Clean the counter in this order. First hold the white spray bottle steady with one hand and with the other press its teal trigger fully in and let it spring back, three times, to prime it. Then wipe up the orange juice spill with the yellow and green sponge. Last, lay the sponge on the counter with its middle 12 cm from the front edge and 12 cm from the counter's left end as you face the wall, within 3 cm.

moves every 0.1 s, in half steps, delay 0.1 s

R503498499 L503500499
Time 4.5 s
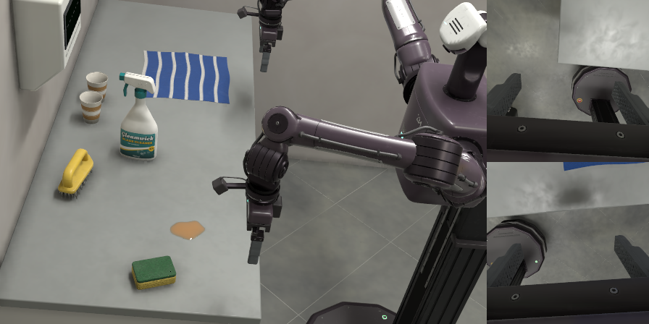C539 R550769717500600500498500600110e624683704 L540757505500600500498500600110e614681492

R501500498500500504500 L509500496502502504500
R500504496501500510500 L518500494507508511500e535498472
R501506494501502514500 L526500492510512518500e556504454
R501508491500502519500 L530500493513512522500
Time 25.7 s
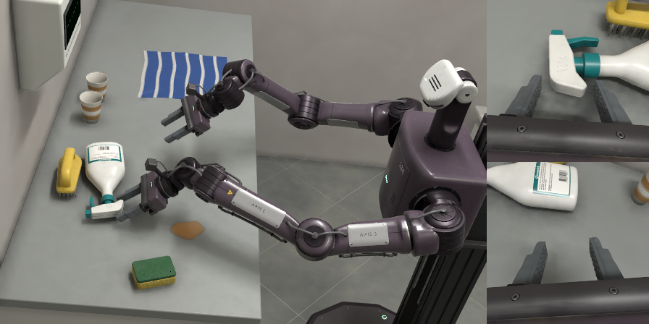C539 R482786633425566495472475593051e585782674 L459807572419557488486500599062e582780535

hold
L504498498500500500495
hold
L504496500502500501495
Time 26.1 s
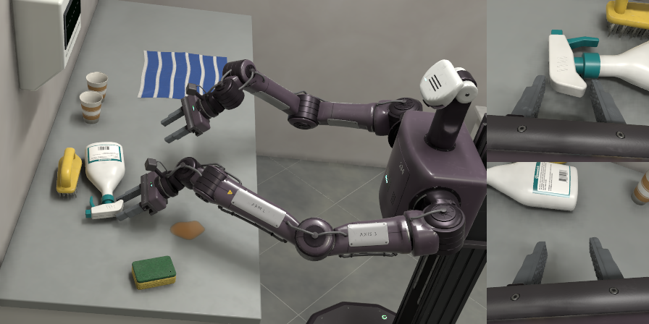C539 R482786633425566495472475593051e585782674 L459807572419558488486500599053e582779535

hold
L504498498500500500495
hold
L504498498500500500495
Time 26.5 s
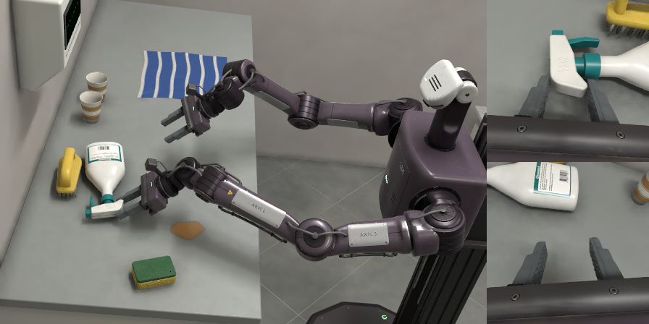C539 R482786632425566495472475593051e585782674 L459807572419557488486500599043e582779535

hold
L505498499
hold
L505498499500500500505
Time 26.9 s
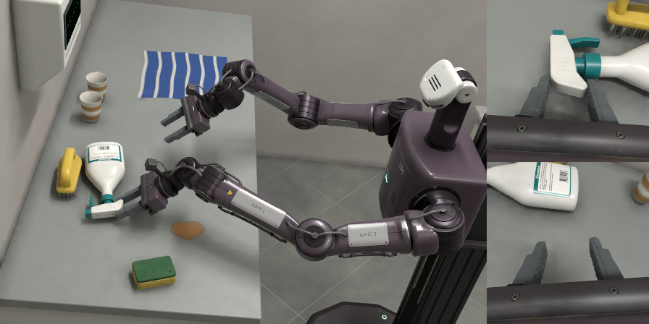C539 R482786633425566495472475593051e585782674 L459807572419557488485500599042e582780535

hold
hold
L505498499498502499500
hold
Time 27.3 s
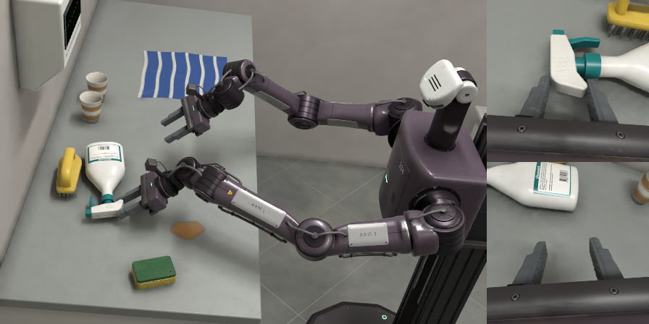C539 R482786633425566495472475593051e585782674 L459807572419557488485499599042e582780535

R503496495
hold
hold
hold
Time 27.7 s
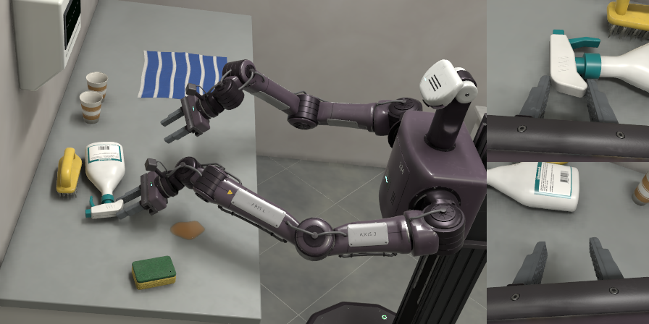C539 R482786632425566495472475593051e585782673 L459807572419558488485499599042e582780535

R506498501503494499500 L516498505
R508498502508486498500 L529498513
R510496503513480494500 L543498521
R511496505517474492500 L553498528
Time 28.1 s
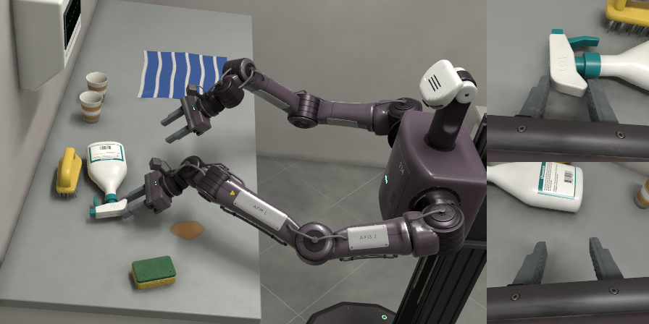C539 R482786632426567493465472589051e585782674 L463807574419557487484499599042e583781533

R510496506519472493500 L560498532e508522484
R511500509519470493500 L563496536498504499505
R512498507520470491500 L563498536
R512498507520470491500e494464499 L562498533
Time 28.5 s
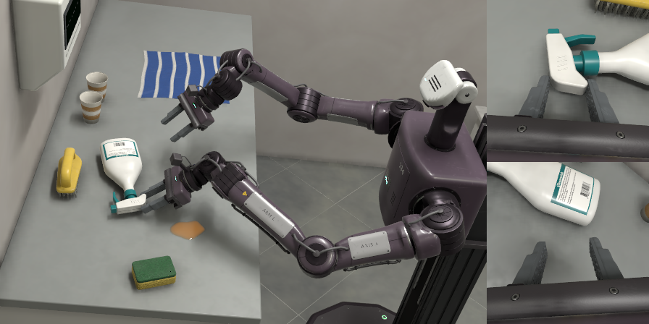C539 R484786634433573487445463574051e584777675 L475807581419557488484499599043e585788529

R513498506521470492500e496452507 L563496531
R514498508520472494500e501442514 L563496531
R512496507519472493500e501438510 L564498534
R512498507520470491500e502436501 L561498535
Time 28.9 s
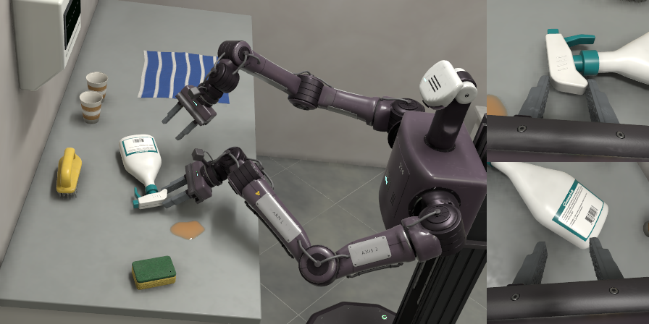C539 R486786636441579485427457553051e584767677 L489807588419557487483499599043e588794528

R514500508520470491500e502440497 L556498531
R513498510519472493500e501448491 L550498526498506499505
R510496506516476493500e500458484 L542496523
R510498503513480494500e498466480 L534496518
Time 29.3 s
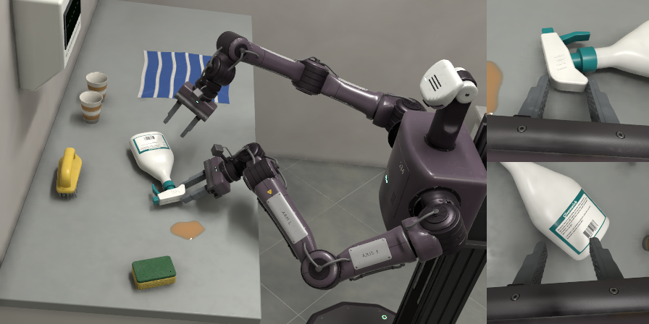C539 R488786638450585484415456529051e584754678 L500807595419557488485499599044e590799529

R508498502509486496500e499474486 L527498514
R508498502507490497500e498482485 L520498510498502499531
Re497490486 L513496506
hold
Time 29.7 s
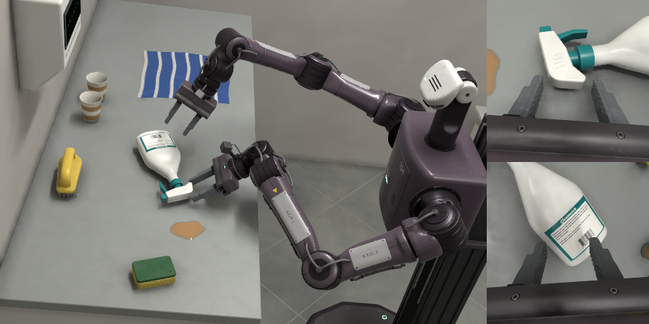C539 R489786639454588485411457518051e585748676 L505807598419558488486500599065e591802531

L502500497
L505498496
L517484499
R505498496502498501500 L531468500501502503500
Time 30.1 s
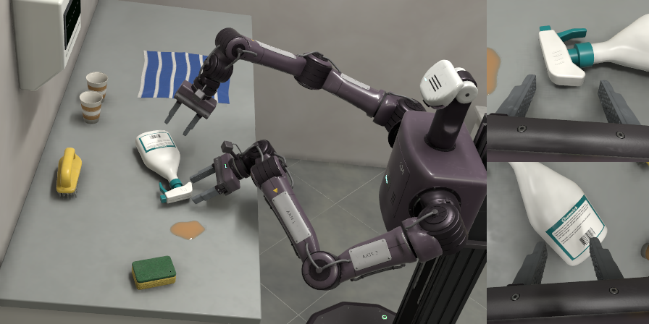C539 R489786639454588485411457518051e585748676 L506806598419558488486500599075e591802531

R510500487503496499500 L541450487501510505500
R515504476507492497500 L541442467501518505535
R520506456509486496500e493484473 L526452446502526508500
R524508445512482496500e495476469 L507466434501532510500
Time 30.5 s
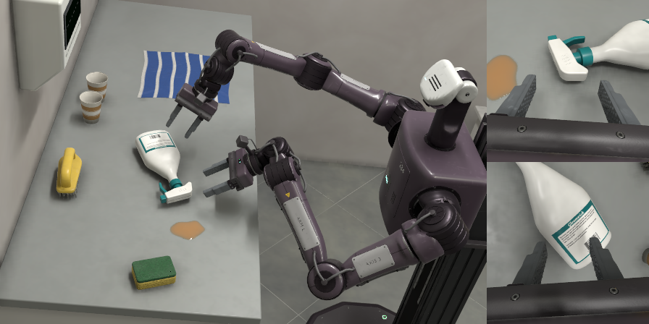C539 R491787635456589486410458512051e584747674 L514796594416555498496499600075e596808530

R528510438515480495500e495478462 L501470433501534510500
R529514436513480494500e493480454 L500470434503534511500e538536488
R529512440513480494500e494478452 L502468436503534511500e529528499
R526510446512482496500e497476454 L502470436501532510500e516516505
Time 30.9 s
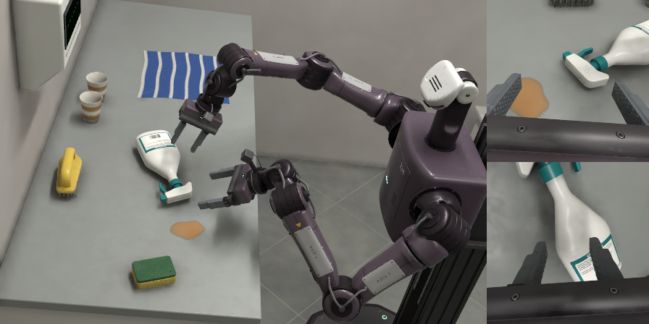C539 R496790622462592489408461494051e583742668 L514790579415548521523498597110e605818525

R523508455509484496500e499480460 L502474443501528510500
R519506465508488495500e500484462 L503478453502524508500e497492470
R513504475507492497500e500488469 L503484464501516505500e496486460
R510502483504494498500e499494478 L503490476501510503500e497488466
